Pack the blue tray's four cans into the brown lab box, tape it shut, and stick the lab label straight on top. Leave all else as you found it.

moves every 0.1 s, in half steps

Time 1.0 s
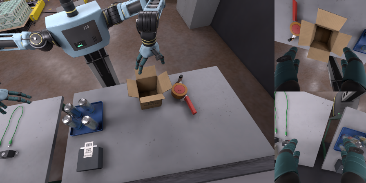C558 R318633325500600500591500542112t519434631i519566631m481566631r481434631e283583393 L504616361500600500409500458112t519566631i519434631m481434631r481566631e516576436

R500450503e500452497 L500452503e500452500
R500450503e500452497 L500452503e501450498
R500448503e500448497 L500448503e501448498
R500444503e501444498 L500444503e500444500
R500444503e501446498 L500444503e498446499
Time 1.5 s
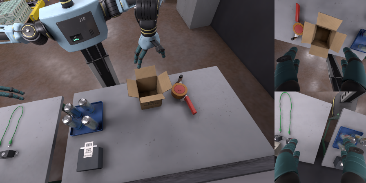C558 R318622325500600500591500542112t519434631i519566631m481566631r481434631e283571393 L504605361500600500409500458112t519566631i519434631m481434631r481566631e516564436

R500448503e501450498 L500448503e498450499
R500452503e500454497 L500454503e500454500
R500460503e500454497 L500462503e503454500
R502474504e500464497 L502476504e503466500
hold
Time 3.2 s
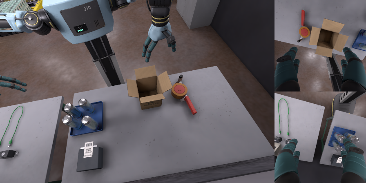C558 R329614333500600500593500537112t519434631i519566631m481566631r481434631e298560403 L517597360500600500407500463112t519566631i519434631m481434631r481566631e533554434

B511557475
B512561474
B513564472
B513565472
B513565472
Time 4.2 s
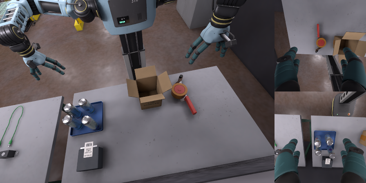C558 R372613358500600500598500519112t519434631i519566631m481566631r481434631e355560433 L561597349500600500402500481112t519566631i519434631m481434631r481566631e592554418

B506532487
B504523490
B502513494
hold
hold
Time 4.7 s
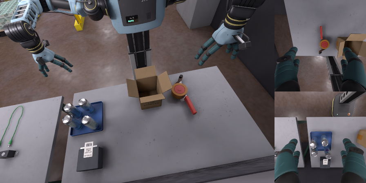C558 R381613362500600500599500515112t519434631i519566631m481566631r481434631e365560437 L570597346500600500401500485112t519566631i519434631m481434631r481566631e601553415

hold
hold
hold
hold
hold
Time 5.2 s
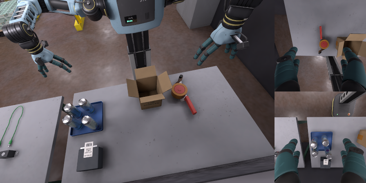C558 R380614361500600500599500515112t519434631i519566631m481566631r481434631e365560437 L569597346500600500401500485112t519566631i519434631m481434631r481566631e601554415

hold
hold
hold
hold
hold
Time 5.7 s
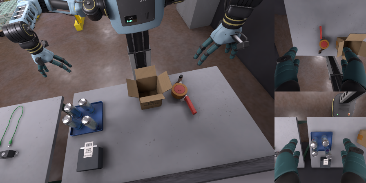C558 R380614362500600500599500515112t519434631i519566631m481566631r481434631e365560437 L569597346500600500401500485112t519566631i519434631m481434631r481566631e601554415

hold
R502500501500498500500
R501504498500492497500
R502510491499480494500
R505520484497466490500e494526482
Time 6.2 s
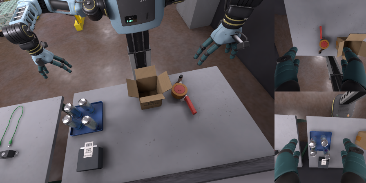C558 R380615360502600500597498522112t519434631i519566631m481566631r481434631e365561436 L569597346500600500401500485112t519566631i519434631m481434631r481566631e601554415

R508528473497452488500e491538475
R513536464494438485500e492546465
R518542455492426484500e495548452
R524550450491412483500e498548445
R530554442488402483500e501548437
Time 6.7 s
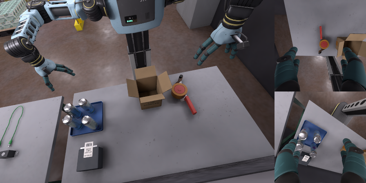C558 R384624351515599501572489569112t519434631i519566631m481566631r481434631e364570428 L569597346500600500401500485112t519566631i519434631m481434631r481566631e601553415

R538556436482392484500e509548428
R545556431478382485500e515546420
R552554429476376489500e522540415 Le498500499
R556548427475372493500e527530412
R555540424472370496500e535520411
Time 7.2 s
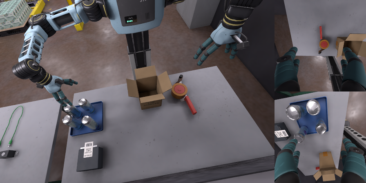C558 R394636335523597504489498599112t519434631i519566631m481566631r481434631e367579411 L569597346500600500401500485112t519566631i519434631m481434631r481566631e601553415

R554532425473368502500e542508408
R550524427473370504500e547500412
R546512429474376507500e549490419
R538502433476382511500e549484429
R530494437479392514500e548478436
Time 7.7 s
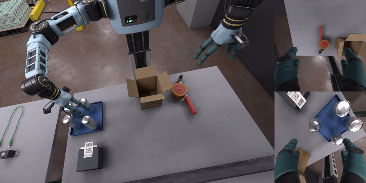C558 R404640320514599506413510548112t519434631i519566631m481566631r481434631e377579393 L569597346500600500401500485112t519566631i519434631m481434631r481566631e601553415

R523488442480402515500e548478443
R517482450485414516500e544476454 Le497496498
R512480459488428516500e540478460
R508480468490444513500e532480469
R506484477493460509500
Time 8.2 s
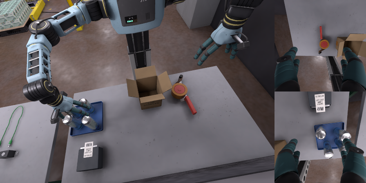C558 R406637309502600501400502492112t519434631i519566631m481566631r481434631e386574383 L569597346500600500401500485112t519566631i519434631m481434631r481566631e601553415

R504490488495476506500
R501494496
hold
R500498503
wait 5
R501498506
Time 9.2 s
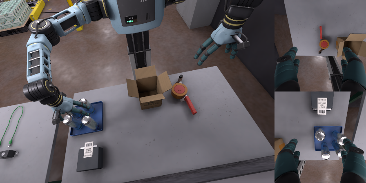C558 R407636308500600500401500485112t519434631i519566631m481566631r481434631e387573382 L569597346500600500401500485112t519566631i519434631m481434631r481566631e601553415

hold
R501496506
hold
hold
hold
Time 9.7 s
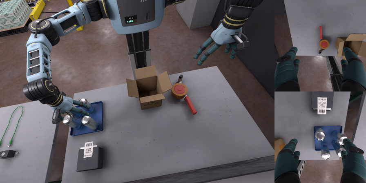C558 R407636308500600500401500485112t519434631i519566631m481566631r481434631e386573383 L569597346500600500401500485112t519566631i519434631m481434631r481566631e601553415

R500520503t500508500i500492500m500492500r500508500 L503512515t500492500i500508500m500508500r500492500
R502546504t500512500i500488500m500488500r500512500 L508528532t500488500i500512500m500512500r500488500
R502576504t500511500 L513550551t500488500i500512500m500512500r500488500
R502590504t500511499i500489499m500489499r500511499 L517566565t500489500i500511500m500511500r500489500
R500584503500500500500t500511500i500489500m500489500r500511500 L520578577t500489500i500511500m500511500r500489500
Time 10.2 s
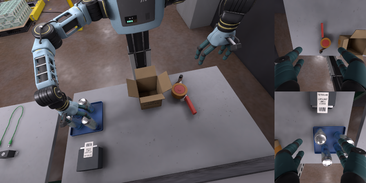C558 R407649308500600500401500485087t519449631i519552631m481552631r481448631e388577382 L571606354500600500401500485087t519551631i519448631m481448631r481553631e606557421

R500566503t500511500i500489500m500489500r500511500 L521582583t500489500i500511500m500511500r500489500
R500540503t500511500i500488500m500488500r500512500 L521586586t500489500i500511500m500511500r500489500
Rt500504500i500495500m500495500r500505500 L520584585t500489500i500511500m500511500r500489500
Rt500513499i500480498m500480498r500520498 L519582582t500489500i500511500m500511500r500489500
Rt500502500i500497500m500497500r500503500 L516576576t500494500i500511500m500511500r500489500
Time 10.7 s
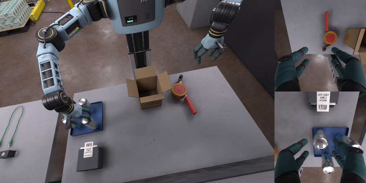C558 R407656308500600500401500485056t519464631i519536631m481536631r481464631e389581380 L576624372500600499401500485055t519535631i519463631m481463631r481537631e615568436

Rt500514498i500480497m500480497r500520497 L514560562t500495500i500505500m500505500r500495500
Rt500497500i500505500m500505500r500495500 L510544546t500496500i500505500m500505500r500495500
Ri500505500 L507524526t500495499i500505499m500505499r500495499
L503512512t500489497i500517496m500517496r500483496
Lt500499500i500502500m500502500r500498500
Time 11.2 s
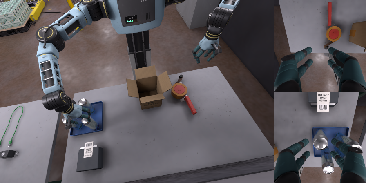C558 R407656308500600500401500485058t519463631i519537631m481537631r481463631e389581380 L577632379500600500401500485034t519525630i519475630m481475630r481525630e617573445

Lt500502500
Lt500505501
hold
Li500498500m500498500r500502500
hold
L499498504
hold
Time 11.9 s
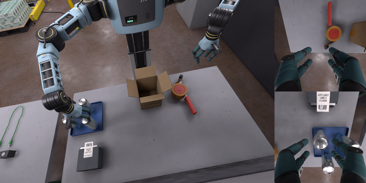C558 R407656308500600500401500485059t519462631i519538631m481538631r481462631e389581380 L577632379500600500401500485043t519529631i519470631m481470631r481530631e617573445

hold
hold
R496516505t500505500i500495500m500495500r500505500
R492534507
R493546505t500505500i500495500m500495500r500505500
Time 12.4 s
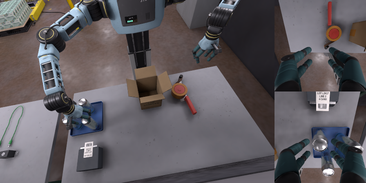C558 R406659309500600500401500485052t519466631i519534631m481535631r481465631e389582380 L577632379500600500401500485043t519529631i519470631m481470631r481530631e617573445

R496546505t500505500i500495500m500495500r500505500
R500530503t500505500i500495500m500495500r500505500
Rt500505500i500495500m500495500r500505500
R500502503t500505500i500495500m500495500r500505500
Rt500505500i500495500m500495500r500500501
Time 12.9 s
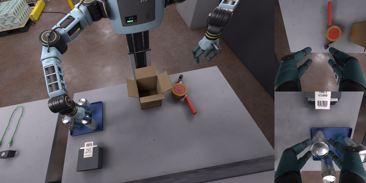C558 R406664309500600500401500485039t519473631i519528631m481529631r481471631e390584380 L577632379500600500401500485043t519529631i519470631m481470631r481530631e617573445

Rt500505500i500495500m500495500r500499500
Rt500505500i500495500m500495500
Rt500499500i500495500m500501500
Rt500499500i500495500m500501500
Ri500495500
Rt500507498i500493498m500491498r500509498
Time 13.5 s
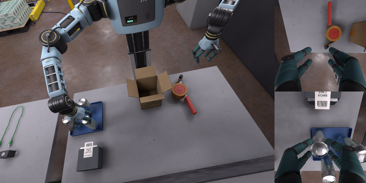C558 R406664309500600500401500485032t519474631i519522631m481528631r481469631e390584380 L577632379500600500401500485043t519529631i519470631m481470631r481530631e617573445

Rt500518494i500478491m500474491r500526492
Rt500522492i500472487m500468487r500532489
Ri500473487
Ri500474488m500469487
Rt499515494
Rt499515495r500529489
R499488504
R499466504
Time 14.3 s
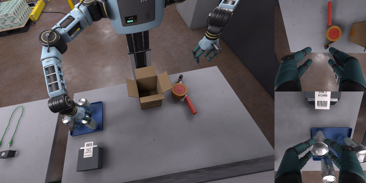C558 R406664309500600500401500485022t520480629i519518630m481525631r481473630e390584380 L577632379500600500401500485043t519529631i519470631m481470631r481530631e617573445

R505432504t499516494i500473487m500467485r500531488 L500498503
R512400507t499518493i500470484m500463482r500535485e484456510
R533386516t499521491i500467481m500460479r500539482e487452510
R563388527t499522490i500465479m500459477r500541480e491452508
R585398534
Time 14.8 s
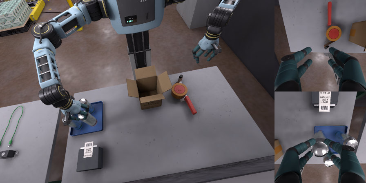C558 R410646311500600500401500485019t520482629i519517630m481524631r481473630e386576383 L577632379500600500401500485043t519529631i519470631m481470631r481530631e617573445

R600408538
R603414541
R606416543
R606414543t498522490m500460479r500540481
R606414543
